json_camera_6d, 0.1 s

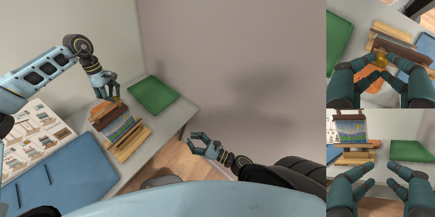R 141 155 548, -78 -35 52, 61 -64 47, 22, tips 19 -19 131, 19 19 131, -19 19 131, -19 -19 131. L -238 -54 512, 16 67 72, -32 73 -61, 18, tips 19 17 131, 19 -16 131, -19 -8 128, -19 7 128. Base. Camera 699, 0 -59 -81
{"right": {"position": [0.141, 0.155, 0.548], "rotation": [-0.168, -0.684, -0.710, 0.605, -0.640, 0.473], "gripper": 0.022, "thumb": [0.019, -0.019, 0.131], "index": [0.019, 0.019, 0.131], "middle": [-0.019, 0.019, 0.131], "ring": [-0.019, -0.019, 0.131]}, "left": {"position": [-0.238, -0.054, 0.512], "rotation": [0.932, 0.133, -0.337, -0.323, 0.727, -0.606], "gripper": 0.018, "thumb": [0.019, 0.017, 0.131], "index": [0.019, -0.016, 0.131], "middle": [-0.019, -0.008, 0.128], "ring": [-0.019, 0.007, 0.128]}, "base": [0.000, 0.000, 0.000]}

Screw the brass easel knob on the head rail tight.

{"right": {"position": [0.141, 0.155, 0.548], "rotation": [-0.169, -0.683, -0.710, 0.605, -0.641, 0.472], "gripper": 0.022, "thumb": [0.019, -0.019, 0.131], "index": [0.019, 0.019, 0.132], "middle": [-0.019, 0.019, 0.131], "ring": [-0.019, -0.019, 0.131]}, "left": {"position": [-0.238, -0.053, 0.512], "rotation": [0.933, 0.131, -0.335, -0.320, 0.728, -0.606], "gripper": 0.023, "thumb": [0.019, 0.021, 0.131], "index": [0.019, -0.020, 0.131], "middle": [-0.019, -0.010, 0.128], "ring": [-0.019, 0.011, 0.128]}, "base": [0.000, 0.000, 0.000]}
